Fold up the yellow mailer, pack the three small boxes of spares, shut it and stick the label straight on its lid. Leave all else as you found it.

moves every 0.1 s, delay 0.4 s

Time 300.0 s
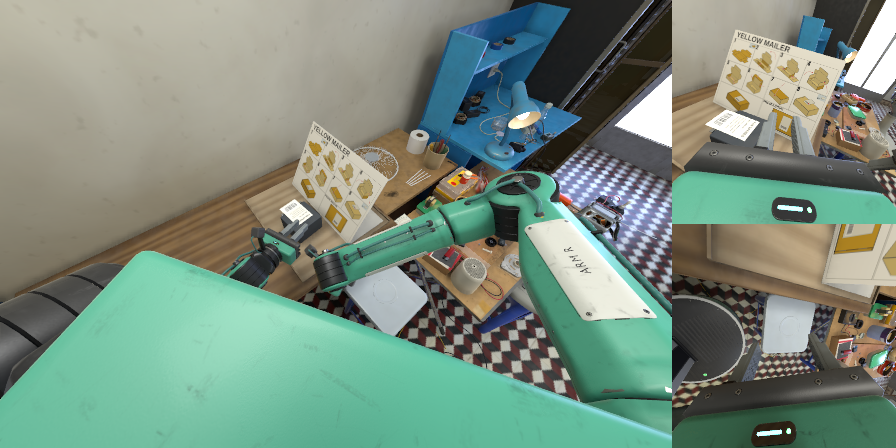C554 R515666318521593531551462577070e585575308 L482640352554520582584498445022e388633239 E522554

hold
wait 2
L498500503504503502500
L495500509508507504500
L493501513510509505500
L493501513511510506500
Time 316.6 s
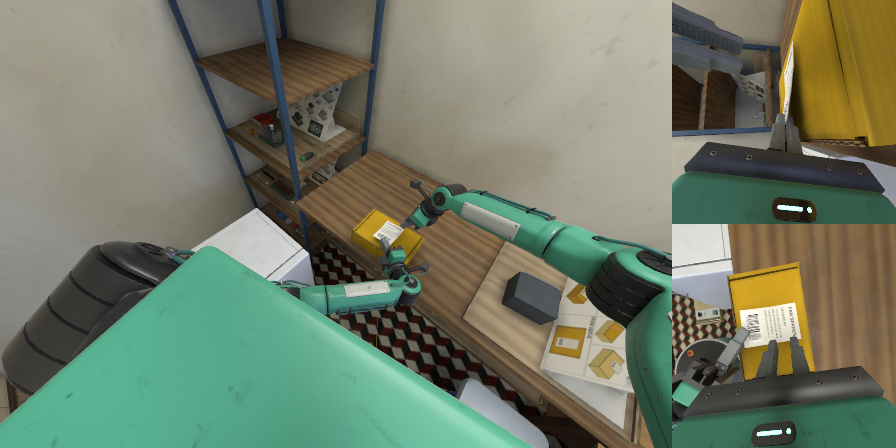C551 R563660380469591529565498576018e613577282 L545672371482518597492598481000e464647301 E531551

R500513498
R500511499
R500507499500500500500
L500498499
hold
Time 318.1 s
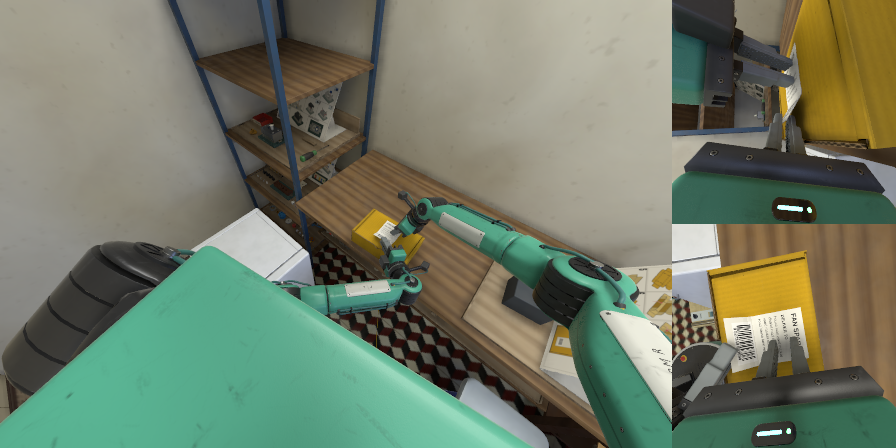C551 R559675383469591529565498576018e601588286 L545672371482519597493598480007e464647301 E531551

R490487487 L479471479
R484488480 L469465487e468501503
R480495476 L466465491
R483502480e506496497 L471470495
R489506486e501500500 L479478497
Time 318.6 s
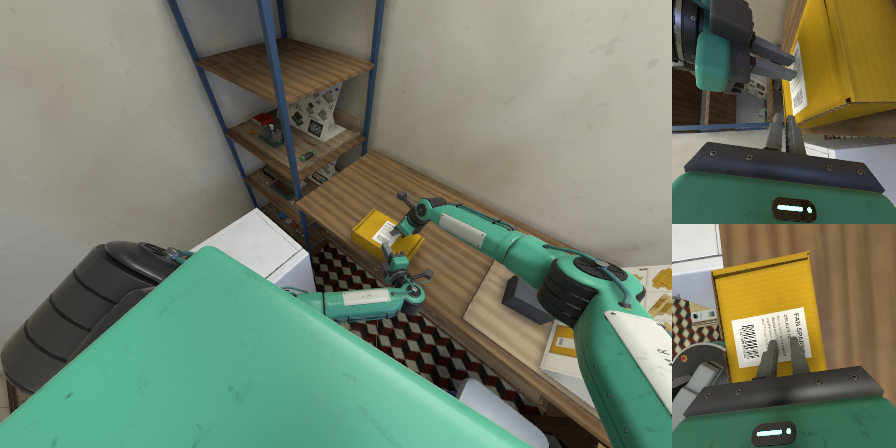C551 R558674381469591529565498576018e602587286 L543667362482519597493598480006e462648297 E531551

R495509492 L488487499
R498511496
hold
R500502499
hold
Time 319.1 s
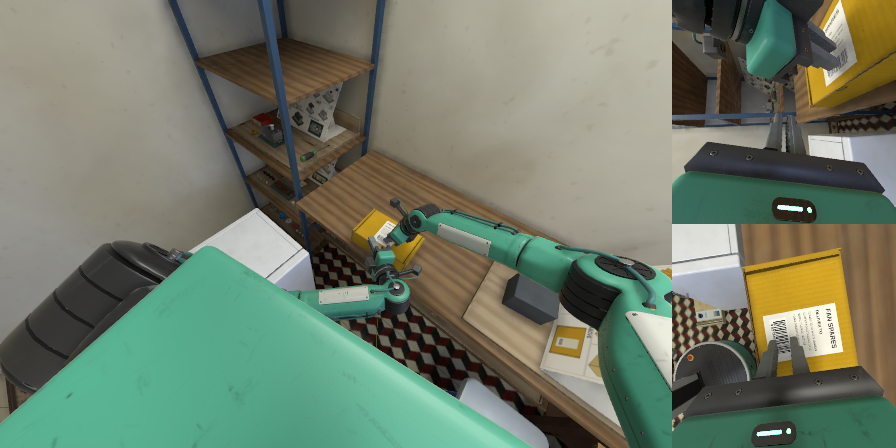C551 R551674373470591529565497576018e608583284 L529652359482519597493598480006e447649299 E531551

hold
hold
hold
L500500499
hold
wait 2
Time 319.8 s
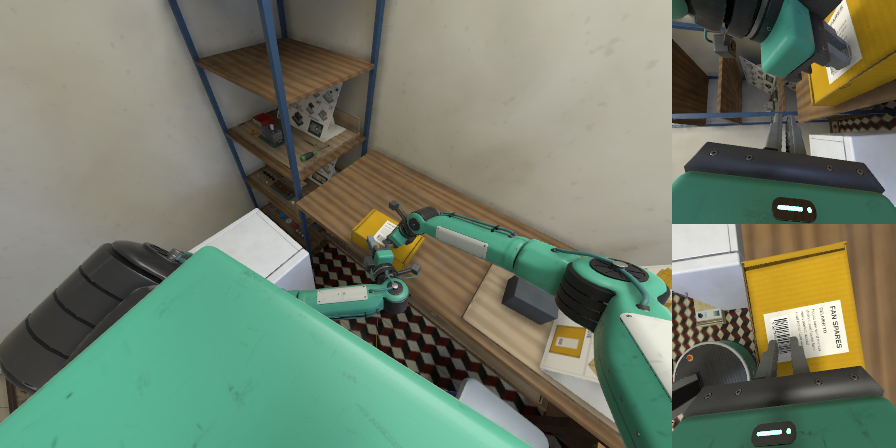C551 R550676372469591529565498576018e607585284 L529651359482518597493598480006e446649299 E531551

R500487498 L490496505500500500518
R502473495500500500511 L480493510500500500539
R507463485e524472492 L473491513
R512463472500500500513 L472490512500500500528
R516464466 L475490511
R518467463500499500512 L480493509
R518469463e532476474 L489496505
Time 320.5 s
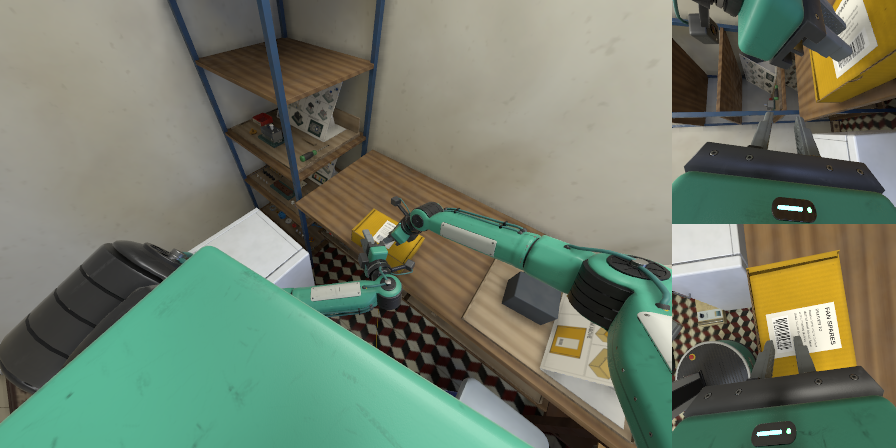C551 R551669371469591529565498576029e610581283 L523650361482519597493598480043e442648299 E531551

R517469464500500500506e529475474
R514474470e523480477
R510481477e516488482 L500499499
R505489487e508492491
R501496495e502498498 Le500499504
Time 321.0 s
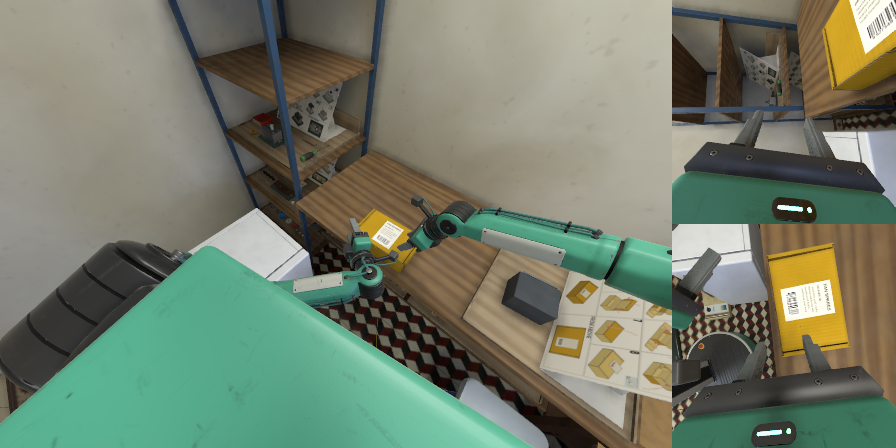C551 R559651353469591530565497576060e628566272 L513647367482519597493598480060e431646302 E531551

hold
hold
hold
hold
L499499498
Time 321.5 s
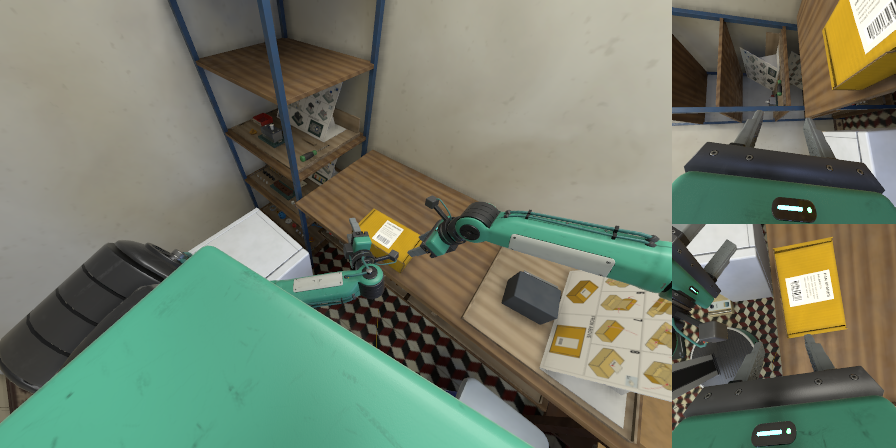C551 R563644345469591530565497576060e635559264 L513647367482518597493598480060e431646303 E531551

L499499498
hold
hold
hold
hold
hold
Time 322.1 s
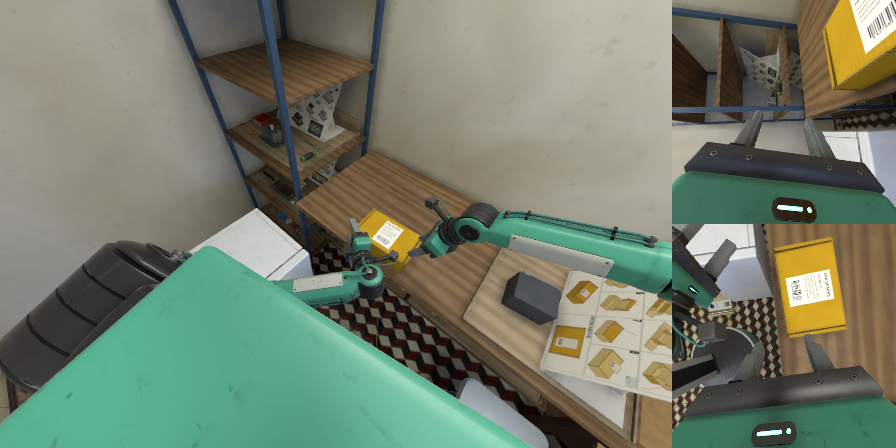C551 R563644345469591529565497576060e635559264 L513647367482519597493598480060e431646303 E531551

hold
hold
hold
hold
hold
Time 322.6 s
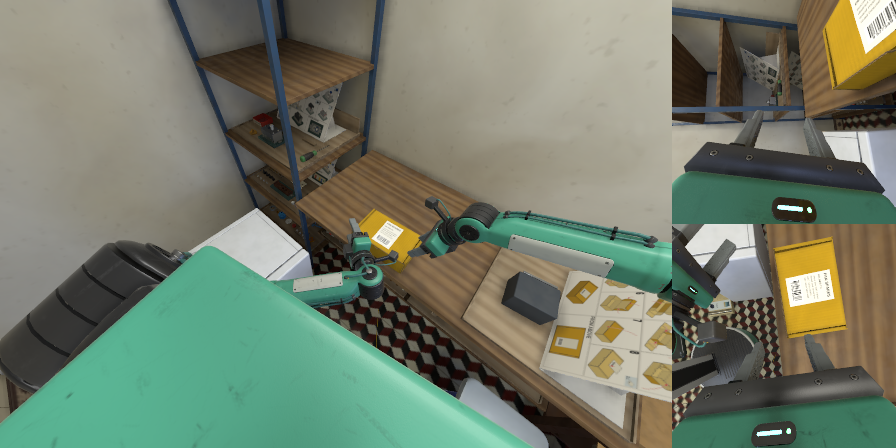C551 R563644345469591529565497576060e635559264 L513647366482519597493598480060e431646303 E531551

hold
hold
hold
hold
hold
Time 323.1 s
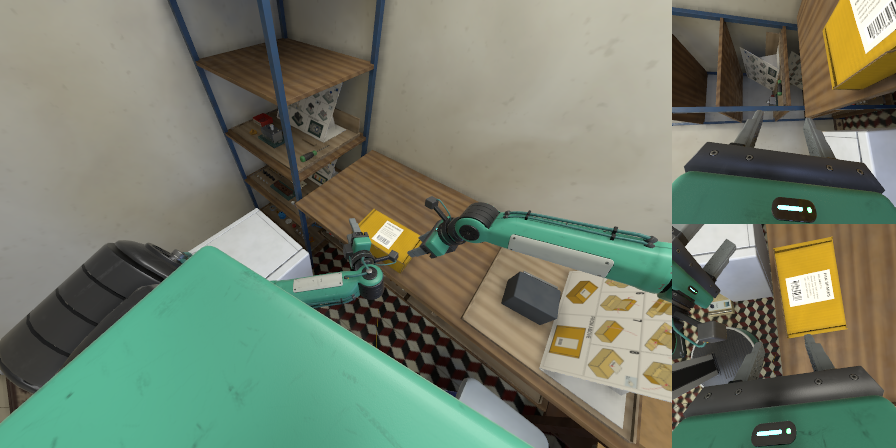C551 R563644345469591529565497576060e635559264 L513647366482519597493598480060e431646303 E531551

done
